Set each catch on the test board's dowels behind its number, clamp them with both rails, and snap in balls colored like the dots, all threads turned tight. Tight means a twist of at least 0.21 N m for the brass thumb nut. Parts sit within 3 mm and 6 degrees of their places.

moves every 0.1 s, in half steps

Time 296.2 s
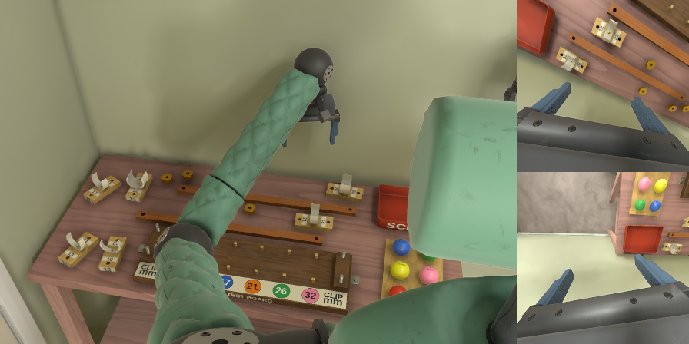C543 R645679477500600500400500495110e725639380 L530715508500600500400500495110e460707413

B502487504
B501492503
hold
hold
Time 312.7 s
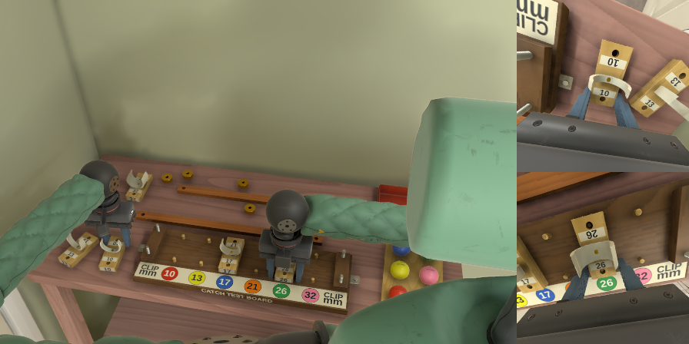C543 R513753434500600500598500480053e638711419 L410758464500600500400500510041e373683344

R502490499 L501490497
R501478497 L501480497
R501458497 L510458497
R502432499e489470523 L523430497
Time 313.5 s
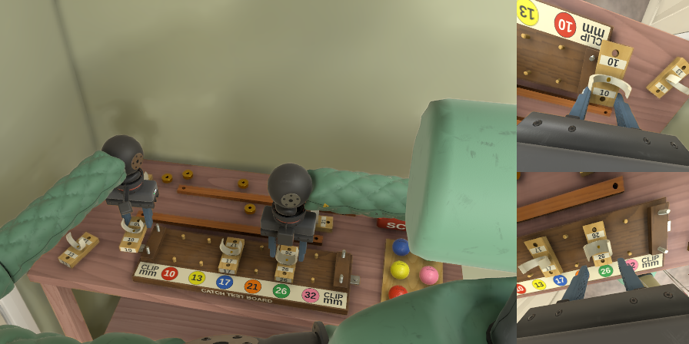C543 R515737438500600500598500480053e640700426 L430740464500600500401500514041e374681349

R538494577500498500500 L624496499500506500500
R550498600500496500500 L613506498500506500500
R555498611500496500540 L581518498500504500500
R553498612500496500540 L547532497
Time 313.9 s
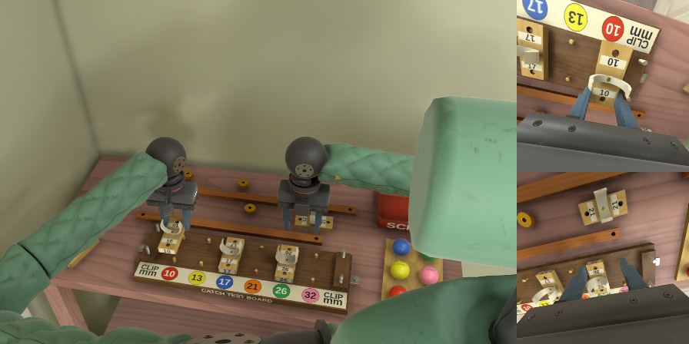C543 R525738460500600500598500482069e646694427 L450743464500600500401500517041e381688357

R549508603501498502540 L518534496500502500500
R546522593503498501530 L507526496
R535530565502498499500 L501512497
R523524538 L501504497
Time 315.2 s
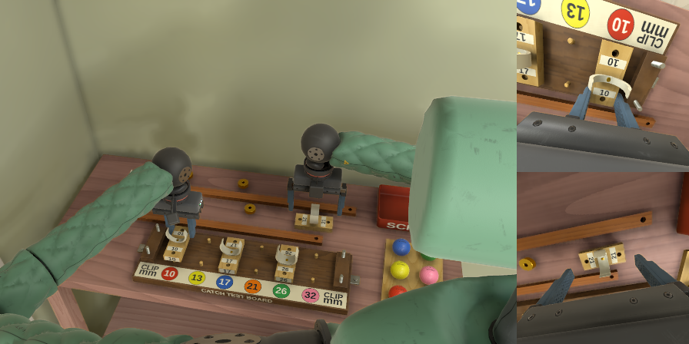C543 R534746479500600500599500484110e650692427 L452750464500600500402500518041e383691358

R502538499501500502500 L502512499e507504510
R502546499 L502512499
R503546496 L502510499
R501532497 L503506496
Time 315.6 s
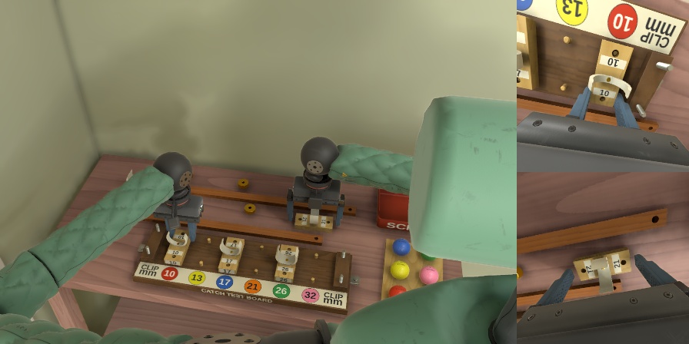C543 R534756479500600500599500484110e649695426 L452753464500600500402500518041e383692358

R502516499500500500500
R502506499
R503502496
hold
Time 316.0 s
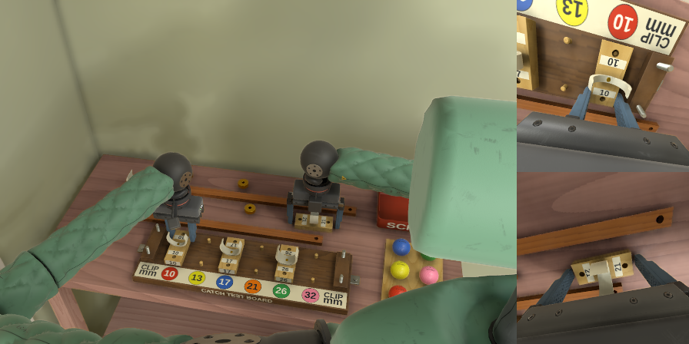C543 R534758479500600500599500484110e649697425 L452753464500600500402500518041e383692358

R502498499500500500476
hold
hold
hold
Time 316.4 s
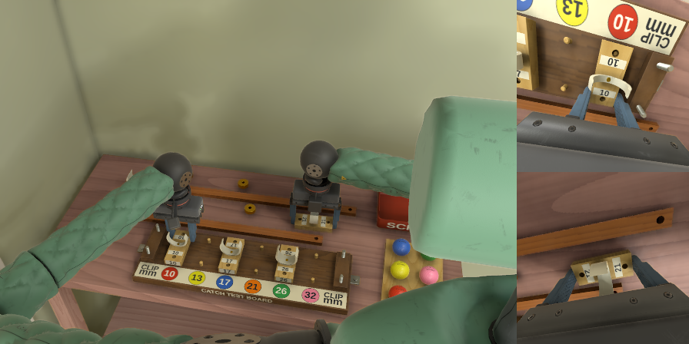C543 R534758479500600500599500484095e649697425 L452753464500600500402500518041e383692358

hold
hold
L502498499500500500512
hold
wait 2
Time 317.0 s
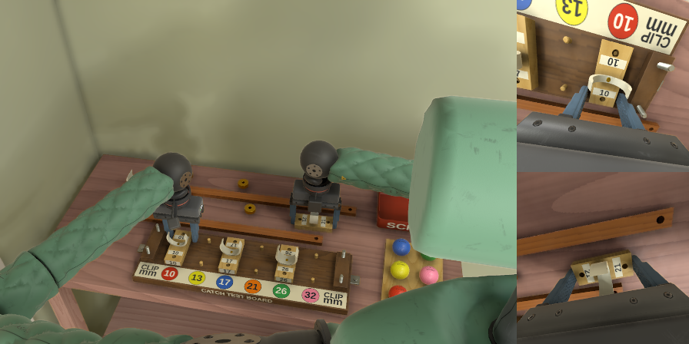C543 R534758479500600500599500484095e649697425 L452753464500600500402500518053e383692358

R500490496500498500500 L503490496
R499478494500496500500 L503480496
R488454484501482502500 L499460498
R468424467501458502500 L493434499500502500500
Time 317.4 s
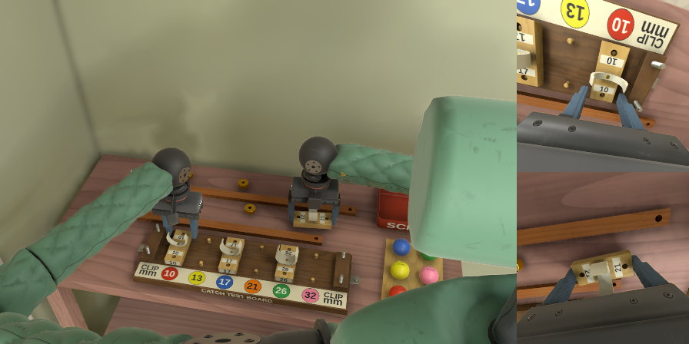C543 R532752477499600500600501494095e649695426 L451748464500600500402500518053e382691358

R447408446500432500500 L475426499500506500500
R427416429499408498500 L448440499500510500500
R414440417500394500500 L420464500500512500500
R414470417500392500500 L395484501500516500500
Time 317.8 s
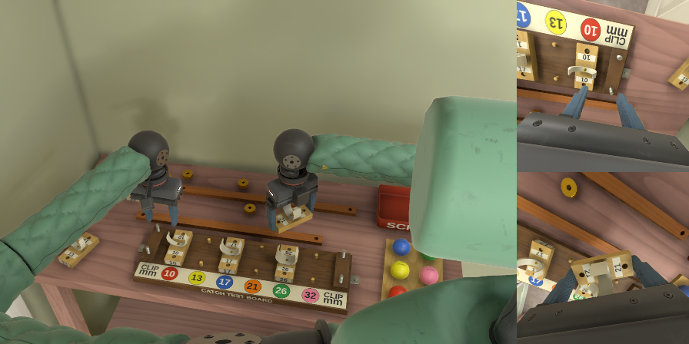C543 R518738464500600500586500550095e641685433 L441738465500600500403500524053e377683354

R417488418500392500500 L383494502500520500503
R425496426500400500500 L380496501500522500500
R440504438498418501500 L378496502500522500500
R462518459498448501500 L380498501501520502500e484474481
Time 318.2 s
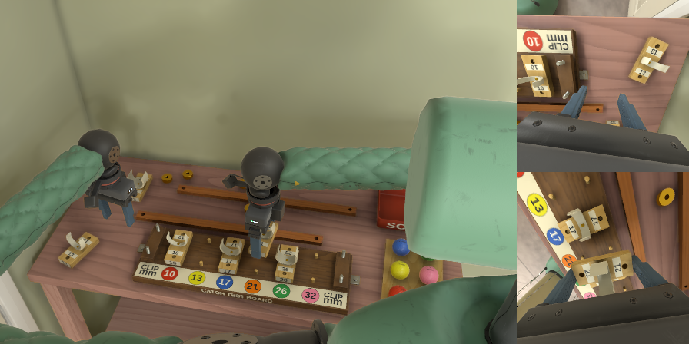C543 R501737449500600500531500595095e628680437 L415738466501600500408501539056e371676346

R482532478500474500500 L391510501501518502500
R496546491501488502500 L407522501501516502500
R501548497 L430530499500512500500
R502532499 L462522499500506500500
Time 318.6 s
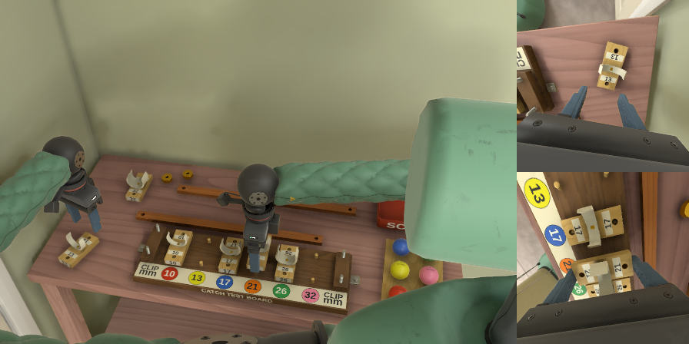C543 R499747446500600500519500598095e625684436 L393743466501600499413501550056e369673342

R501514497 L484512499501502502500
R504502498
hold
hold
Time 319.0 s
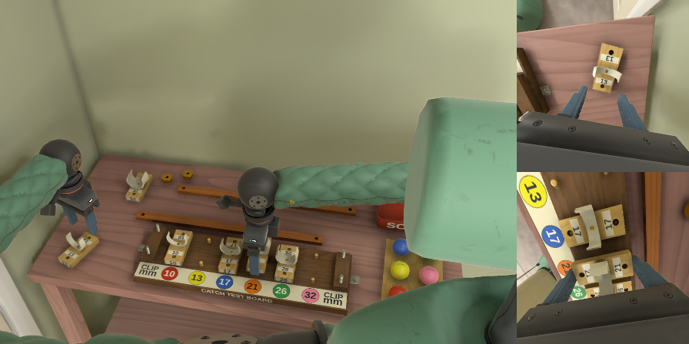C543 R499749446500600500519500598095e625685435 L392745466500600500414500550056e369673342

hold
hold
R501502497499502498500 L502502499500502500500
R501508497 L504510498
R503512496 L504526498
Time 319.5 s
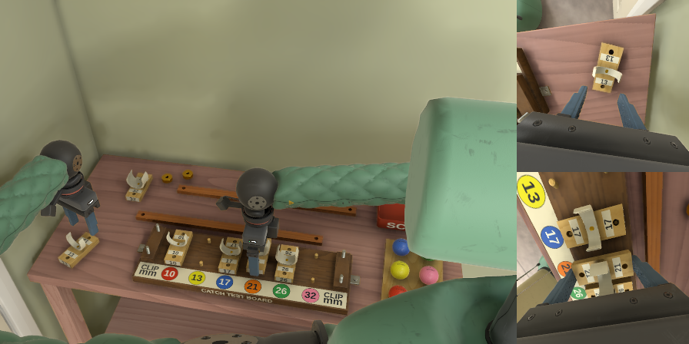C543 R499749446500600500520500598095e624685435 L392745466500600500414500551056e369674342

R503512496 L503538496
R503512496 L503544496
R501512497 L501542497
L502528499
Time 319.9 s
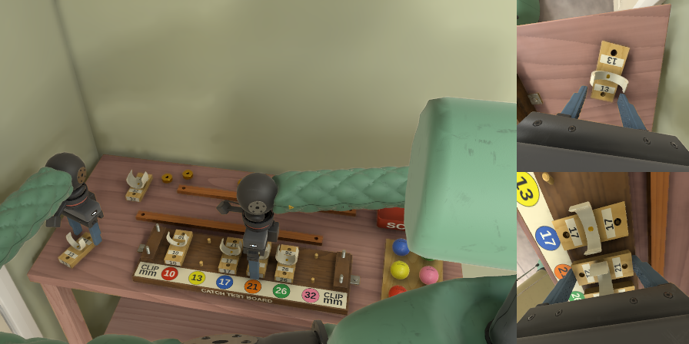C543 R499753446500600500520500598095e624687435 L392755466500600500414501551056e371677343

L502516499
R504500498 L501504497
L501500497
hold
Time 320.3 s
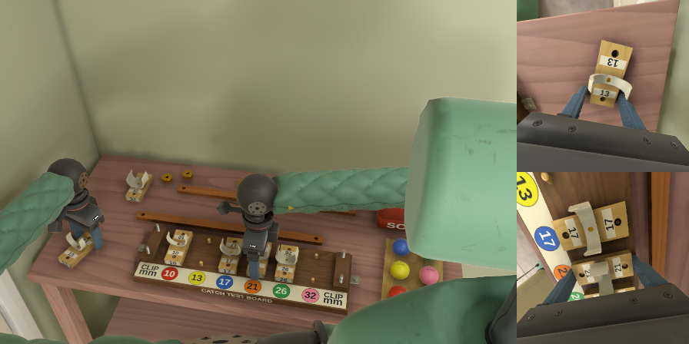C543 R499753446500600500520500598095e624687435 L392758466500600500414500551056e371678343

L502496499500500500476
hold
hold
hold
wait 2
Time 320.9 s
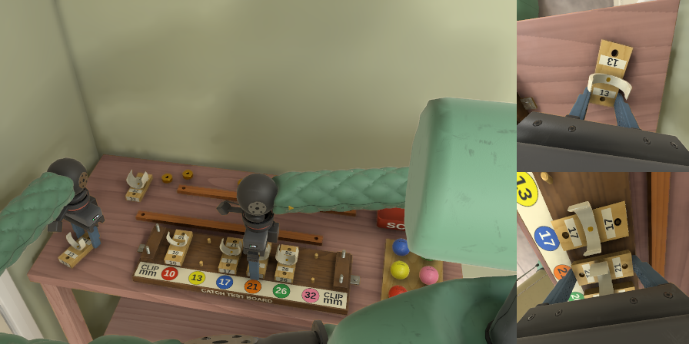C543 R499753446500600500520500598095e624687435 L392758466500600500414501551041e371679343

R501500497500500500512
hold
hold
hold
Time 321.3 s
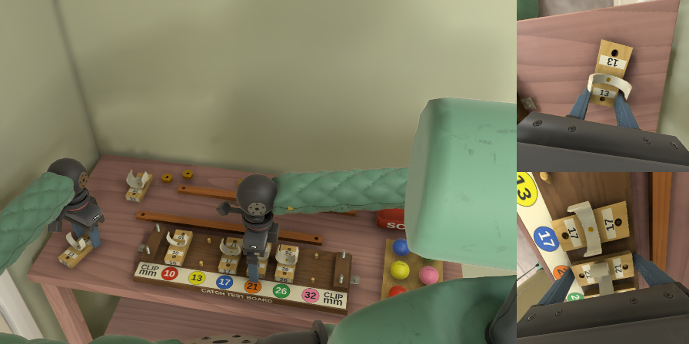C543 R499754446501600500520500598107e624687435 L392758466500600500414501551041e371679343

R504490498 L505490497
R504480498 L507478496
R508456498 L522454496501496502500
R521428496 L551424495501494502500
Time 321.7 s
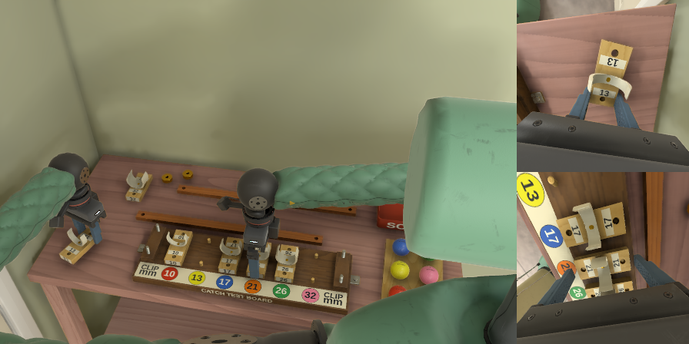C543 R499748446500600500520500598107e625685435 L395752466500600500413500550041e370677342

R547408499 L584410494500490500500e504490521
R580400500 L612414491499486498500e510496533
R607414500 L626438489500484500500
R621440500 L632468491500484500500
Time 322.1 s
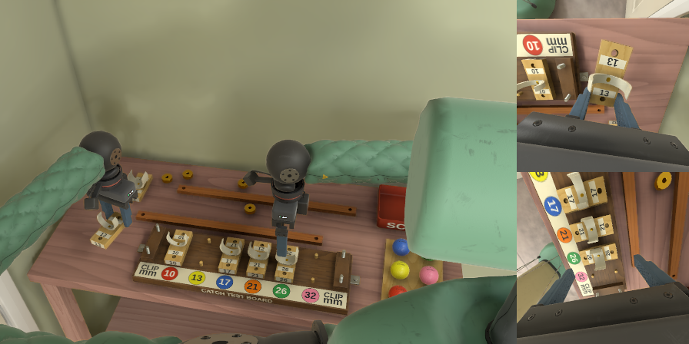C543 R518729446500600500519500598107e641676436 L419737464500600501409499541041e371675345

R630464500 L634488492499484498500
R630486500 L632496491499482498500
R630496500 L631498489500482500500
R630498500 L631498489500484500500
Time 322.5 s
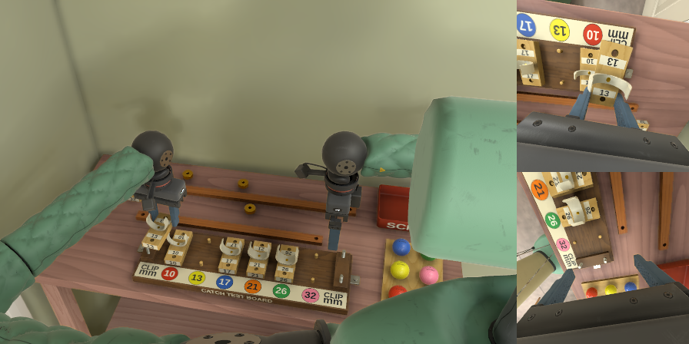C543 R545726447500600500519500598107e667671429 L447737463500600500404500528041e377683354

R631498500 L624496490500486500500
R634498500 L609496491500486500500e547538555
R630498500 L577504493499490498500e537528542
R630498500 L545520496499494498500
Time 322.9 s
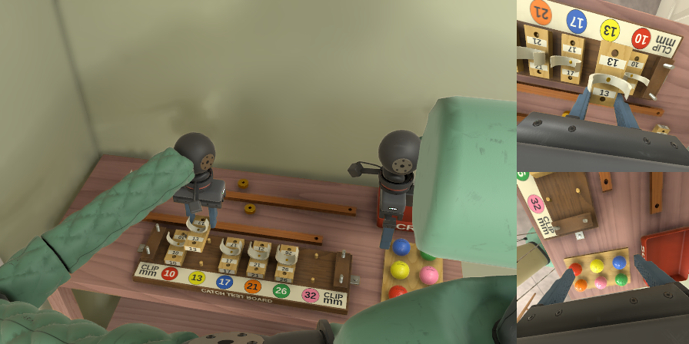C543 R573726447500600500519500598107e692667416 L467738461500600500402500520041e385690363

R621498500 L519536497
R605496499 L505548497
R575498498 L501546497
R544498498 L499530498
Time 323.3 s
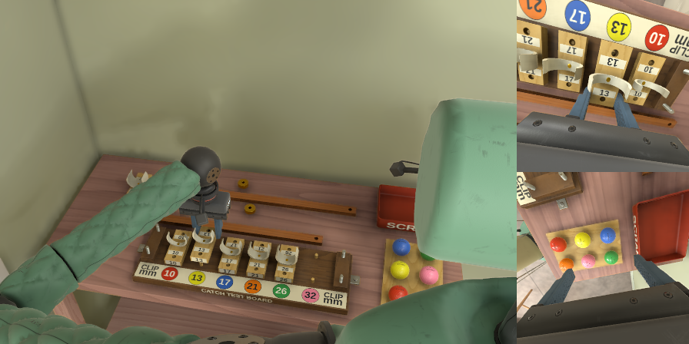C543 R593726447500600500520500598107e709664402 L468747461500600500402500519041e387695363

R520498499 L500512500
L499504498
hold
hold
hold
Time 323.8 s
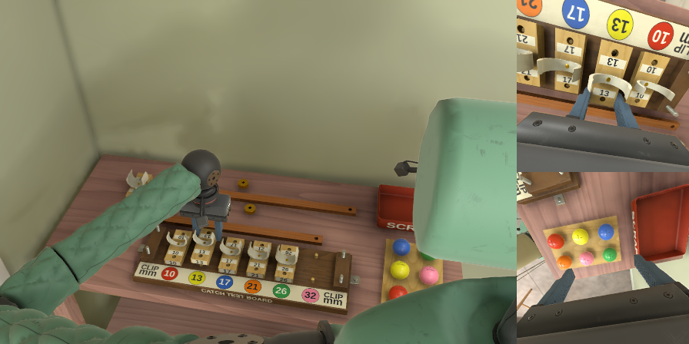C543 R594726447500600500520500598107e711663400 L468749461500600500402500519041e388695363

hold
hold
hold
R499498498 L499498498
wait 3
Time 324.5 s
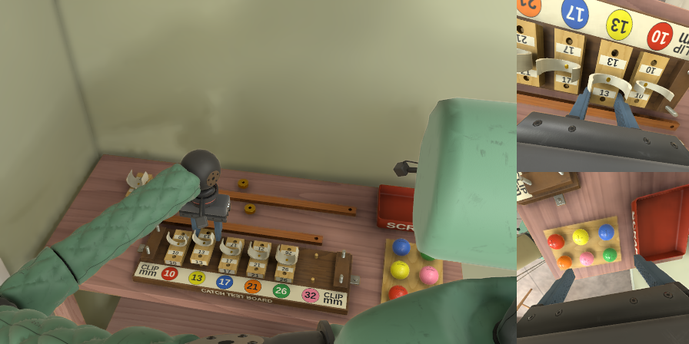C543 R594726447500600500520500598107e711663400 L468749461500600500402500519041e388695363

L499502498
L499506498
L499510498501498502500
L499512498
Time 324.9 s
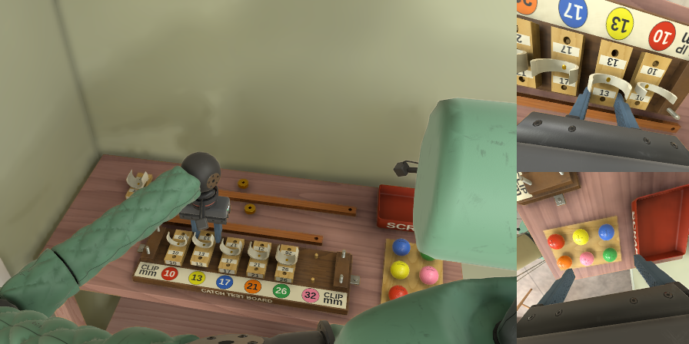C543 R594726447500600500520500598107e711663400 L468751461500600500402500519041e388696362

L501514497500500500500
L499514498
hold
hold
L499500498501500502512
